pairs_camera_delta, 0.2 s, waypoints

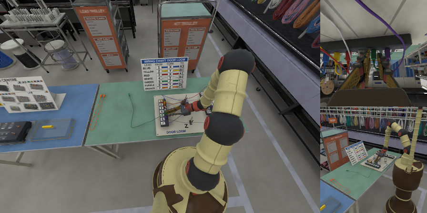R 68 56 942, -84 25 49, -6 85 -53, 17. Base. Head -13 57. Camera 895, 0 -54 -84

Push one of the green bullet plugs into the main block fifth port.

position x=+1 y=+0 z=-1 rotation rx=+0.0 ry=+0.0 rz=+0.0 grip=+10
